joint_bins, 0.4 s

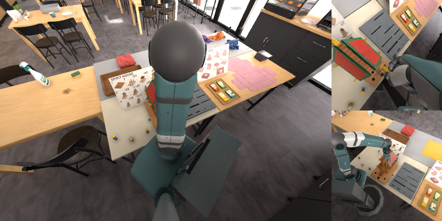R joints 54 3 122 61 62, 291 -258 346, 23 59 -77, -39 -67 -63, 0, tips 20 62 114, 23 77 98, 5 73 106. Torso joints 726. Base. Head -51 58. Camera -16 120 864, 34 -41 -85, -77 -63 0

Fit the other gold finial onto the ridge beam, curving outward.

105 126 130 131 167 0 128 128 128 128 128 128 128 128 128 128 128 128 128 128 128
